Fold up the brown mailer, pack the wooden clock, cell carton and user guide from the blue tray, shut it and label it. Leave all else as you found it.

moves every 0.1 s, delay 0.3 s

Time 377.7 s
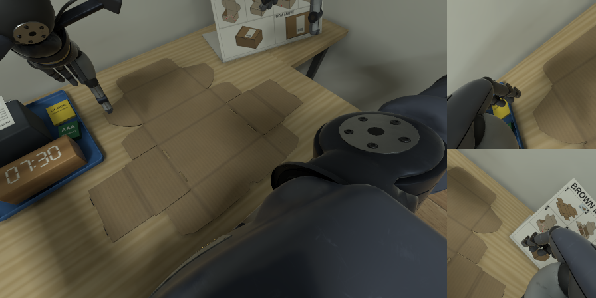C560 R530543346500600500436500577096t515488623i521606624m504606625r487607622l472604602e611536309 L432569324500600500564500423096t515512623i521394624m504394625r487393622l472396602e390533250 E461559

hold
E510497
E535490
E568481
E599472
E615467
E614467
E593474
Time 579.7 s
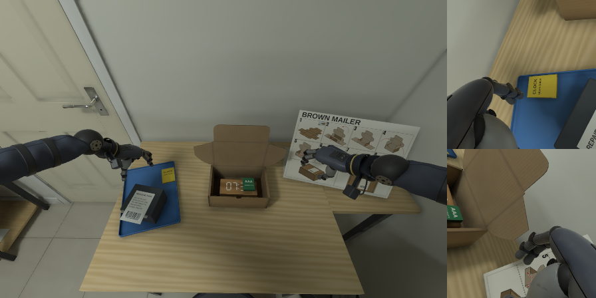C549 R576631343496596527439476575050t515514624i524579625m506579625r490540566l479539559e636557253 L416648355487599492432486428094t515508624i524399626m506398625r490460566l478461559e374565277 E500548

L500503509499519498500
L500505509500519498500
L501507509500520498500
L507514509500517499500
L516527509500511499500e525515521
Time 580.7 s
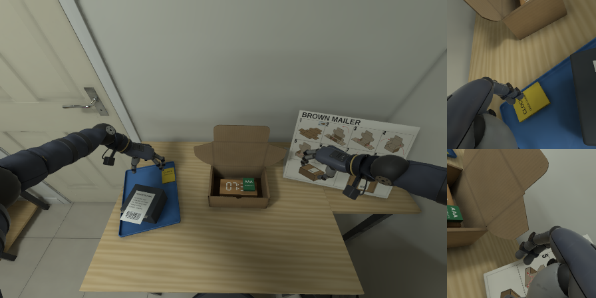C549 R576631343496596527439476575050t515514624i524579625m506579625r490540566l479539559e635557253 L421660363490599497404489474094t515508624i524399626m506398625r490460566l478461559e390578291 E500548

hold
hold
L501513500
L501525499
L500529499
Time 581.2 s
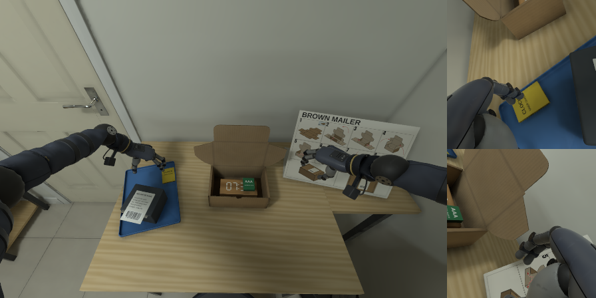C549 R576631343496596527439476575050t515514624i524579625m506579625r490540566l479539559e635557253 L421660363490599497404490474094t515508624i524399626m506398625r490460566l478461559e390578291 E500548

L500524500
L500518500
L498512499
L492508497
L485507495
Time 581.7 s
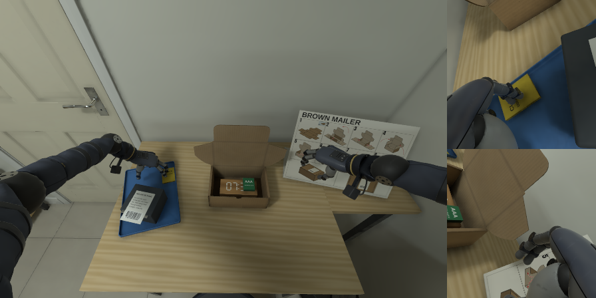C549 R576631343496596527439476575050t515514624i524579625m506579625r490540566l479539559e636557253 L422672363491600497404490474094t515508624i524399626m506399625r490460566l478461559e396585293 E500548

L481507495m500502502
L480506494m500506502
L485506495m500509503
Lm500511503
Lm500512503
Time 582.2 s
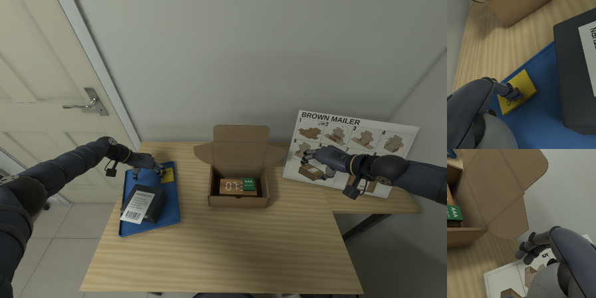C549 R576631343496596527439476575050t515514624i524579625m506579625r490540566l479539559e635558253 L416672362493600498404492474096t515508624i524399626m506391624r490460566l478461559e394586291 E500548

Lm500511502
Lm500510502
L497506498t500495501i500502500m500508501
L499497498t500487500i500511499m500511500e496492501
L502488500499500502500t500487500i500511500m500512500e492487500
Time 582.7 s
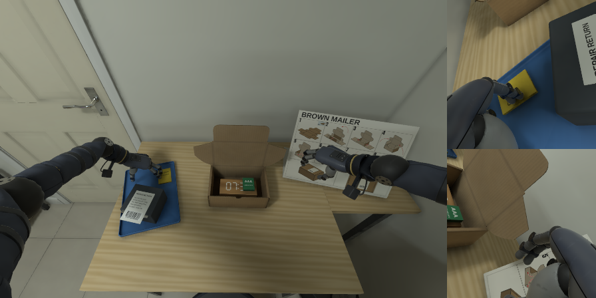C549 R576631343496596527439476575050t515514624i524579625m506579625r490540566l479539559e635558254 L415672362493600499404493474094t515508624i524399626m506399625r490460566l478461559e394586291 E500548

L514487505500500499500i500509500m500505500e497491502
L526492506501500496500i500504500m500504500e504500504
L534498507501500494500t500493500i500504500m500504500e511505506
L532501508501500494500t500499500i500501500m500502500
L521502506501500496500t500501500
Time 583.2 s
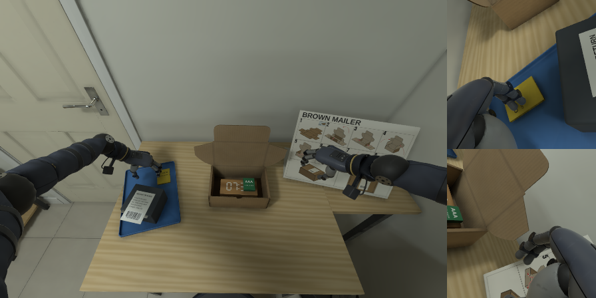C549 R576631343496596527439476575050t515514624i524579625m506579625r490540566l479539559e636557253 L421668363494600499404494474068t515494624i524412626m506410625r490460566l478461559e393583291 E500548

hold
L500500500
hold
Lt500498500i500502500m500502500
L503507500t500493500i500501500m500503500
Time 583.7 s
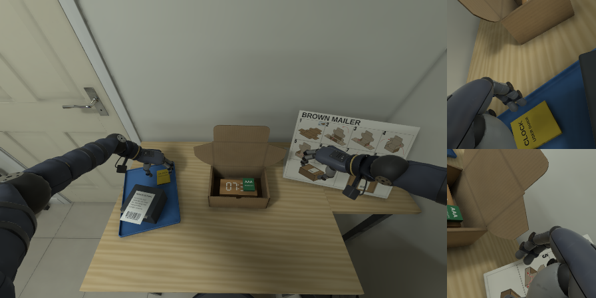C549 R576631343496596527439476575050t515514624i524579625m506579625r490540566l479539559e636558253 L430669365500600500403500474066t515494624i524413626m506413625r490460566l478461559e397586293 E500548

L505514500t500498500m500502500
L505515500i500501500
L502512500
L500507500
hold
